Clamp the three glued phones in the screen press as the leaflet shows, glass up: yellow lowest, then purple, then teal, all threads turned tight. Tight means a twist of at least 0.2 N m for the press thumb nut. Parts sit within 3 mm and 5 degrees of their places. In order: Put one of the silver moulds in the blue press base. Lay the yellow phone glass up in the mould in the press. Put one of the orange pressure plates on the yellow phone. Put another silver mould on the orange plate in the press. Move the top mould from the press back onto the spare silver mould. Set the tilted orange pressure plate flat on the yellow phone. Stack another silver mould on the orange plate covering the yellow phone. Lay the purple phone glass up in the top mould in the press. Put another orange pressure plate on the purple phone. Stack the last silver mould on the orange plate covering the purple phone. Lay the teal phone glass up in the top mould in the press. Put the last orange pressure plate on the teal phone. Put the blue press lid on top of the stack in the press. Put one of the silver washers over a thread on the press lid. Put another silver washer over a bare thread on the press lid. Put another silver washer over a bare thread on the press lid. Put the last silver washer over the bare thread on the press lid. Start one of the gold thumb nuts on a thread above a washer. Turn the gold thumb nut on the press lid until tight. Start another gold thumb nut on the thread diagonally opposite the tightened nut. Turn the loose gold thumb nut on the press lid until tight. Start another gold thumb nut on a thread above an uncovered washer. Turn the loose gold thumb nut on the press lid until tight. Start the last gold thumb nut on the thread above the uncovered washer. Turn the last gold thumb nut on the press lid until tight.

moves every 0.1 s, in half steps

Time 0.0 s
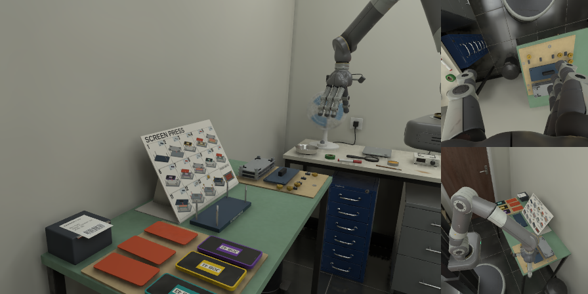C515 R631546601500600500427500432152t500408676i530590678m500590678r470590678e660422523

hold
B500500502
B500500508
B500500516
B500500524
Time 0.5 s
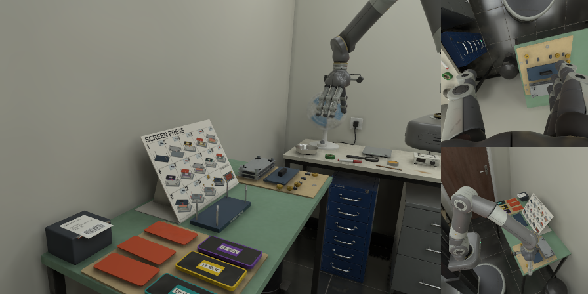C515 R627546599500600500429500429152t500408676i530590678m500590678r470590678e659422523

R498500498 B500500531
B500500539
B500500546
B500500552
B500500557
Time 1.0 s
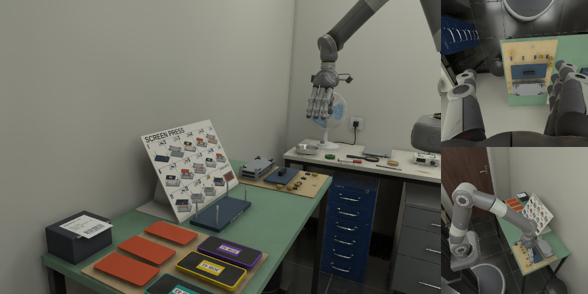C515 R609546585500600500442500418152t500408676i530590678m500590678r470590678e654423516

B500500562
R500500498 B500500567
B500500572
B500500575
B500500577
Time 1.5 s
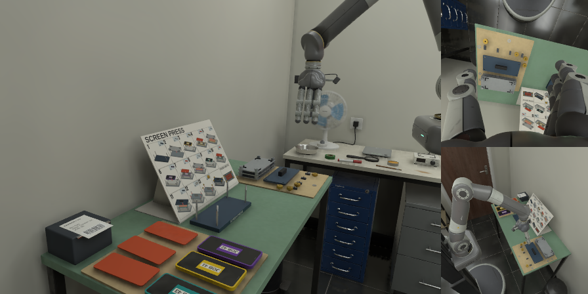C515 R585546557500600500466500406152t500408676i530590678m500590678r470590678e647422503

B500500580
B500500581
B500500581
B500500580
R500500500 B500500580
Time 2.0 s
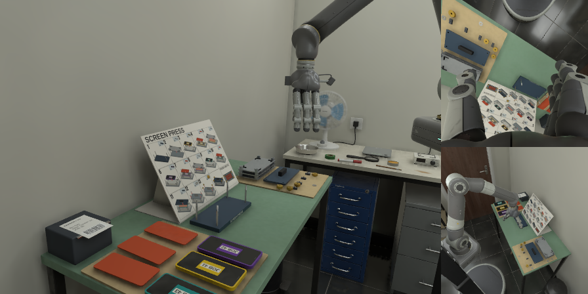C515 R569546519500600500497500400152t500408676i530590678m500590678r470590678e644422487

B500500578
B500500575
B500500572
B500500568
B500500563
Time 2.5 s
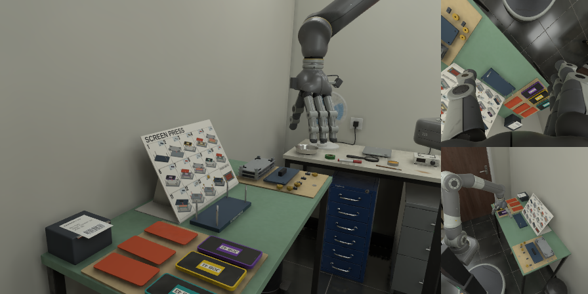C515 R565546482500600500525500403152t500408676i530590678m500590678r470590678e646423472

B500500558
B500500552
R500498502 B500500545
B500500538
R498500502 B500500532
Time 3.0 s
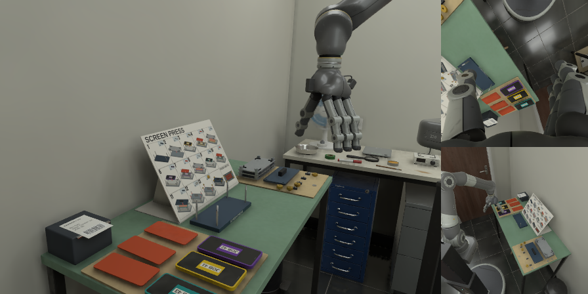C515 R568546459500600500542500409152t500408676i530590678m500590678r470590678e650422463

B500500524
B500500516
R500500502 B500500508
B503500503
B511500500
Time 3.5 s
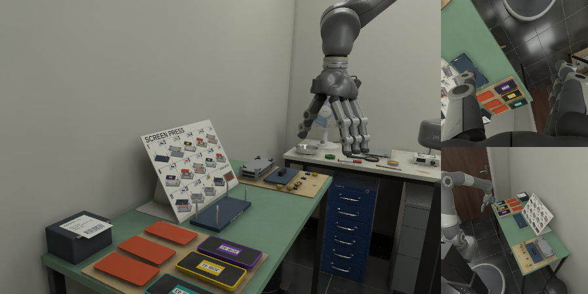C515 R569546453500600500546500411152t500408676i530590678m500590678r470590678e651422460

B523500499
B534500499
B544500500
B552500500
B558500500
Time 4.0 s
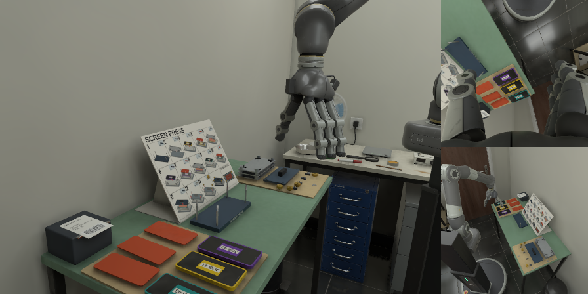C515 R548546442500600500546500411152t500408676i530590678m500590678r470590678e633422451

B562500500
B563500500
B563500500
B559500500
B553500500
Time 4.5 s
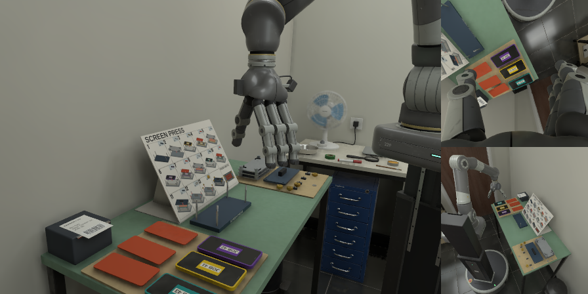C515 R517546426500600500546500411152t500408676i530590678m500590678r470590678e602422435

B546500500
B537500500
B525500499
B513500500
B504500498
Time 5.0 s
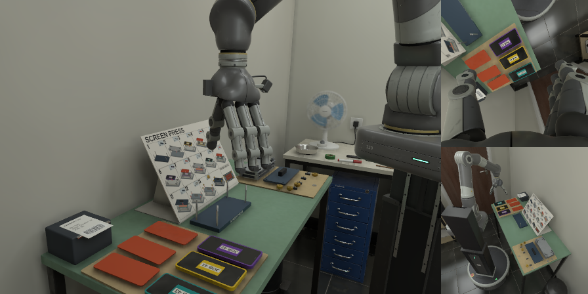C515 R504546420500600500546500411152t500408676i530590678m500590678r470590678e587423427

B500500491
B499500481
B499500472
R498500502 B500500463
R501500504 B500500454
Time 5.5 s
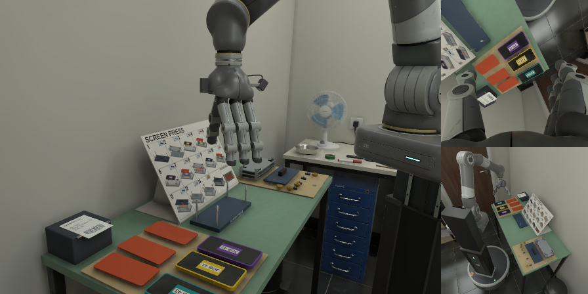C515 R502546433500600500537500407152t500408676i530590678m500590678r470590678e585423431

B500500447
B500500440
B500500434
B500500429
R500500502 B500500426
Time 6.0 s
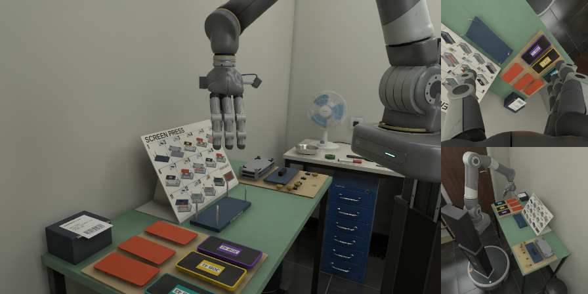C515 R501546467500600500512500401152t500408676i530590678m500590678r470590678e581423443

B500500424
B500500422
B500500421
B500500422
B500500425
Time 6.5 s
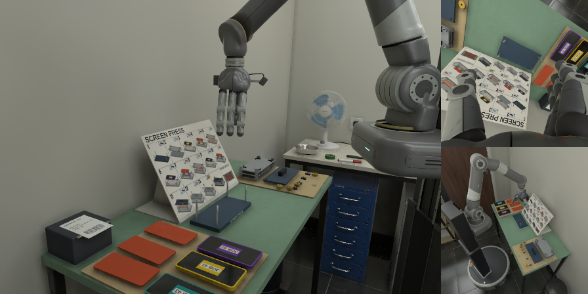C515 R511546506500600500482500402152t500408676i530590678m500590678r470590678e580423459

B500500428
B500500432
B500500438
B500500445
B500500452
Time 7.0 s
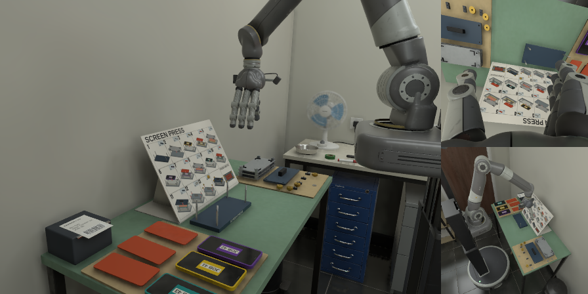C515 R527546533500600500459500409152t500408676i530590678m500590678r470590678e583423472

B500500460
R498498498 B500500469
B500500478
B500500488
R500500498
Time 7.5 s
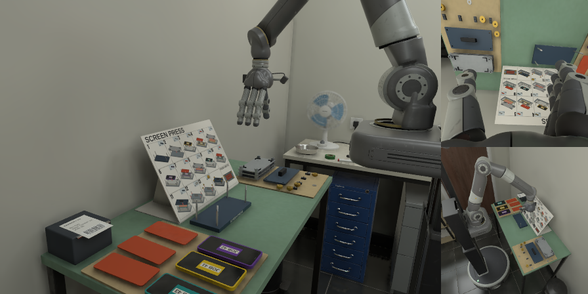C515 R535546542500600500451500413152t500408676i530590678m500590678r470590678e586422477

hold
hold
hold
hold
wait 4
R503512518500508500500t500501500i500499500m500499500r500499500
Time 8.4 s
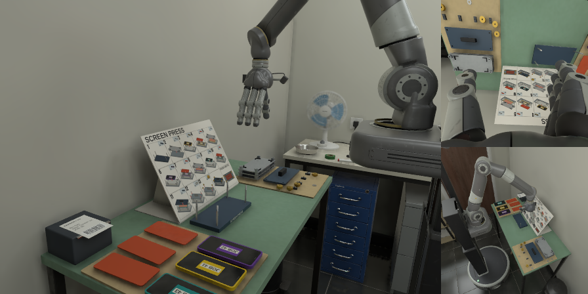C515 R535546542500600500451500413152t500408676i530590678m500590678r470590678e586422477

R507528537500520500500t500510500i500490500m500490500r500490500
R511542559500534500500t500512500i500488500m500488500r500488500
R512552571500548502500t500510499i500489499m500489499r500489499
R515558577500560502500t500508499i500490499m500490499r500490499
R516558579500570502500t500507500i500489500m500489500r500489500
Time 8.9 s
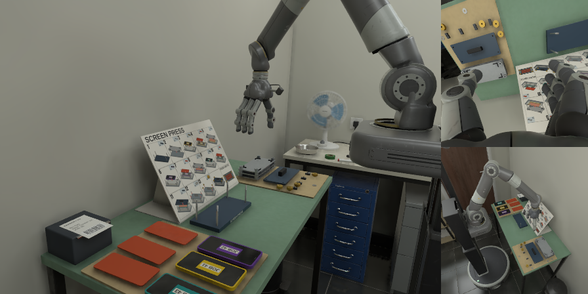C515 R537558558500600499422500437131t500421676i530575678m500575678r470575678e574431487

R514558581500574502500t500507500i500488500m500488500r500488500e444554549
R516558581500576502500t500507500i500495500m500495500r500495500e444560549
R516558581500578502500t500507499i500495500m500495500r500495500
R516558581502576502500t500508499i500496500m500496500r500496500
R516560579502570502500t500502500i500499500m500499500r500499500
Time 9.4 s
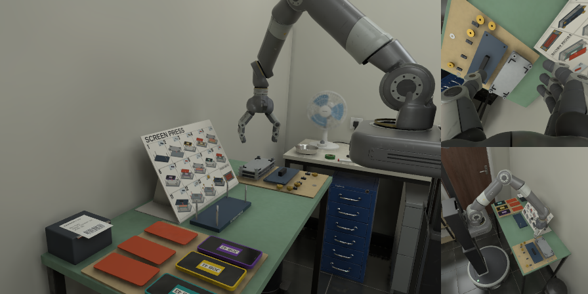C515 R542574580499600499400499506109t500431676i530564678m500564678r470564678e559448502

R513560577502566502500t500504501i500495500m500495500r500495500
R513558575502556502500t500501500i500498500m500498500r500498500
R512554569502542502500i500499500m500499500r500499500
R510544551502524502500t500511500i500495500m500495500r500495500
R505532534t500503500i500501500m500501500r500501500e496536525
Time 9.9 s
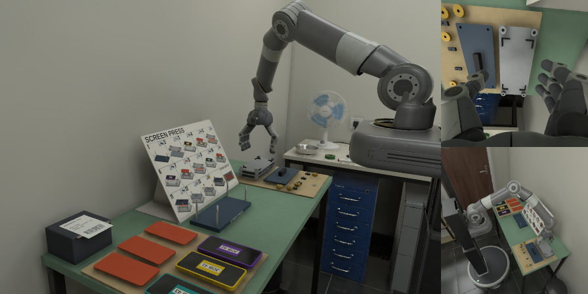C515 R545590599499600500413499550102t500435676i530560678m500560678r470560678e554467516

R502516516i500501500m500501500r500501500
R501504504502500502500
hold
hold
hold
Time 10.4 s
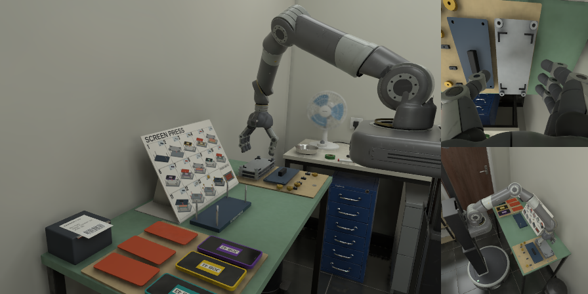C515 R545592601498600501414498550101t500437676i530561678m500561678r470561678e554469518

hold
R500500500
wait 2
R500526502
R500552502
R500558502
R500550502
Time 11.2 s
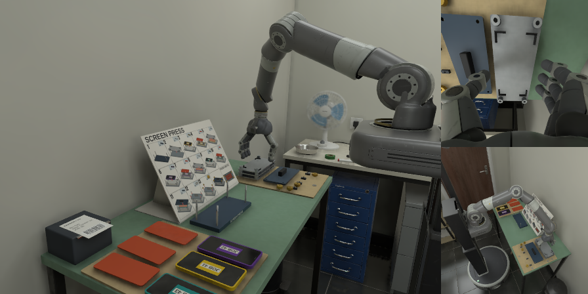C515 R545601602498600500413498550101t500437676i530561678m500561678r470561678e553474521

R500536498
R500522500
R500516500
R502512500
R502508500
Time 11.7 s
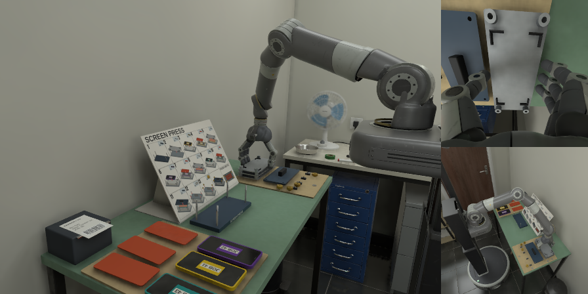C515 R545608602498600501413498550101t500437676i530561678m500561678r470561678e553478523

R500506500
hold
hold
hold
Rt500508500i500491500m500491500r500491500
Rt500502500i500499500m500499500r500499500
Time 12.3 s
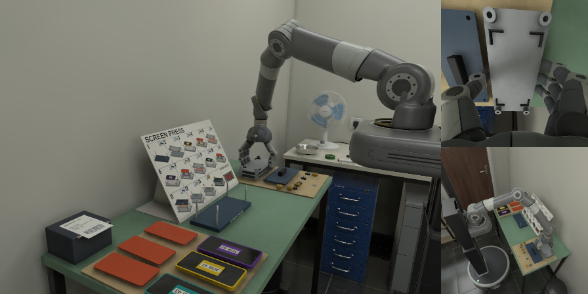C515 R545608602498600501413498550096t500439676i530558678m500558678r470558678e553479523

Rt500508500i500497500m500496500r500496500
Rt500514499i500495500m500495500r500495500
Rt500519499i500491500m500492500r500492500
Rt500517499m500491500r500492500
R500498500t500519499i500489500m500489500r500489500
R500496500r500488500
R500494500i500489500m500489500r500489500
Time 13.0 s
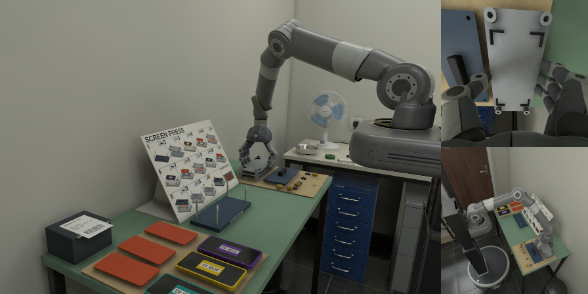C515 R545608602498600501413498550093t500441676i530557678m500557678r470557678e553479523

R500492500
R500488500
R502482500e497492490
R502472500
R500458500
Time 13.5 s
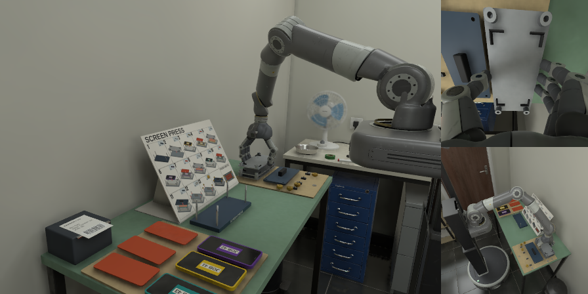C515 R545603602498600501414498550093t500441676i530557678m500557678r470557678e553477521

R494450487
R485448464
R475456439
R468472418
R462488405e475462429
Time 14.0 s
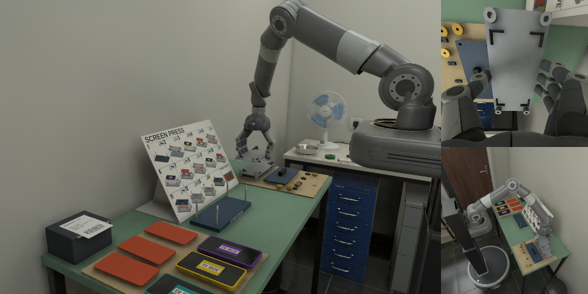C515 R539593586498600501414497550093t500441676i530557678m500557678r470557678e551464510

R460496403e475470429
R460498403e480472432
R461498403e484472432
R463498402e488474431
R461498403
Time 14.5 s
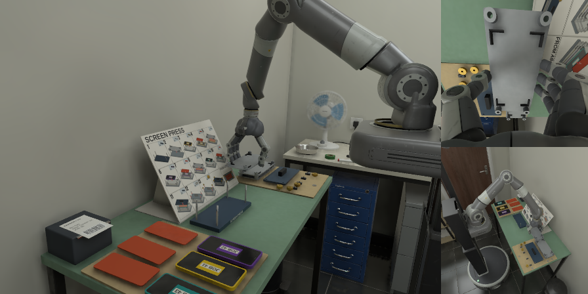C515 R528592559498600501414497550093t500441676i530557678m500557678r470557678e546456490

R460498403
R461500403
R461498403
R461498403e494490428
R460498403
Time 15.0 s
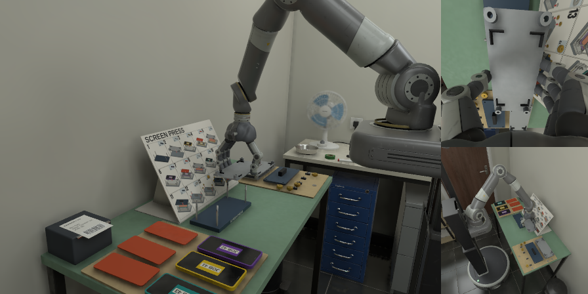C515 R517592532498600501414498550093t500441676i530557678m500557678r470557678e545451471

R460500403
R461500403
R461498403
R462500405e502502431
R464506408
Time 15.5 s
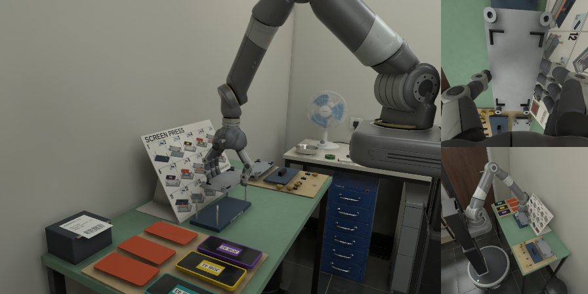C515 R506593505498600501414498550093t500441676i530557678m500557678r470557678e545449452

R471514425498502500500
R481524454
R491522479500500500500
R497510492
hold
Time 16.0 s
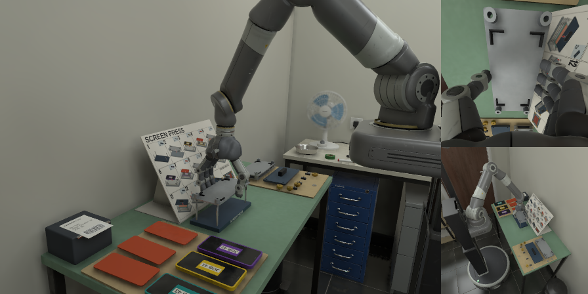C515 R503597495498600501414498551093t500441676i530557678m500557678r470557678e544453445

hold
hold
hold
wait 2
R500500502
hold
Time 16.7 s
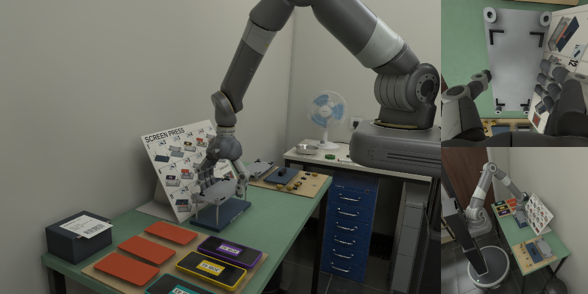C515 R503597495498600501414498551093t500441676i530557678m500557678r470557678e544453445

R500504502
R500508502
R500510500
R500508500
R500508500
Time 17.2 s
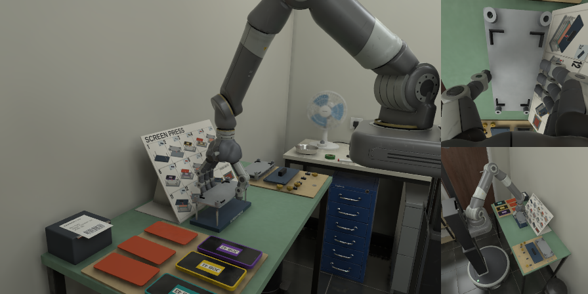C515 R503600496498600501414498551093t500441676i530557678m500557678r470557678e543454446

R500508500
R500510500
R500510500
R500510500
R502508500
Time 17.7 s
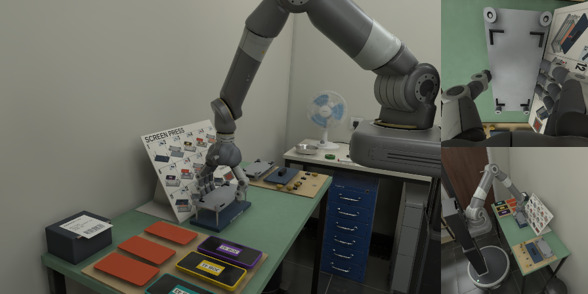C515 R502603496498600501414498551093t500441676i530557678m500557678r470557678e541456447

R502508502
R500508502
R500510500
R500510500
R500510500
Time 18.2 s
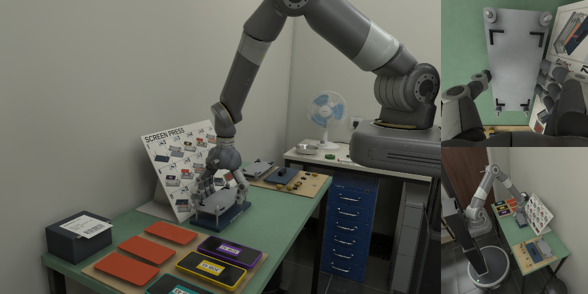C515 R502606496498600501414498551093t500441676i530557678m500557678r470557678e540458448

R502510500
R502508500
R500508500
R500508500
R500510500e495510497
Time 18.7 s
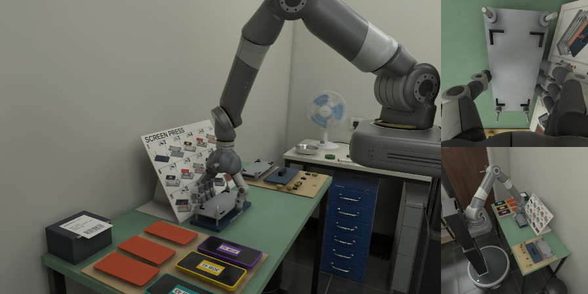C515 R503609496498600501414498551093t500441676i530557678m500557678r470557678e538460449

R500510500
R500510500
R500508500
R500508500
R500508500
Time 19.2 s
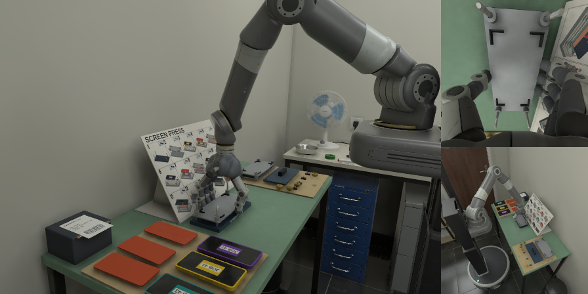C515 R503612496498600501414498551093t500441676i530557678m500557678r470557678e537462449

R500510500
R500506500
hold
hold
Rt500518499i500490500m500490500r500490500
R500502502t500509500i500495500m500495500r500495500
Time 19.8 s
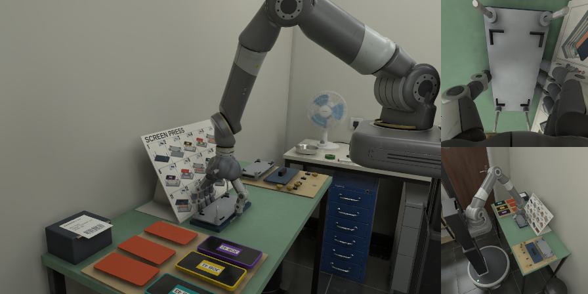C515 R502614496498600501414498551093t500441676i530557678m500557678r470557678e536463449

Rt500499500i500501500m500501500r500501500
R500500500t500498500i500502500m500502500r500502500
Rt500498500i500503500m500503500r500503500
Rt500497500i500504500m500504500r500504500
Rt500496500
hold
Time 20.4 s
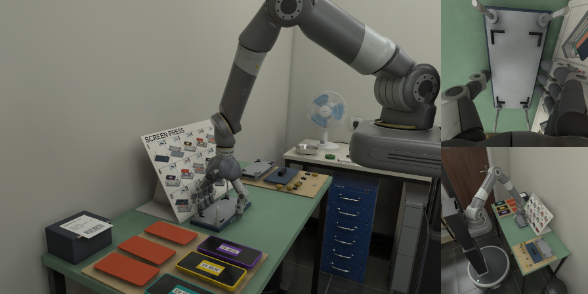C515 R502614496498600501414498551102t500436676i530562678m500561678r470561678e536463449

hold
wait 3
R502498500
R502482500
R500460500
R499436496500498500500
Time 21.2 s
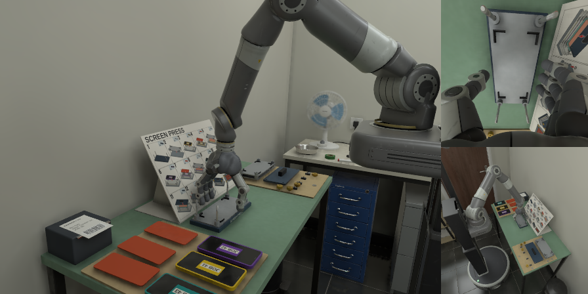C515 R503608496498600501414498551103t500435676i530562678m500562678r470562678e538460448

R499418490500492500500
R496418470500480498500e546448467
R493432440500464498500e547454459
R490458415500452498500e541464460
R488482403500446498500e531478465
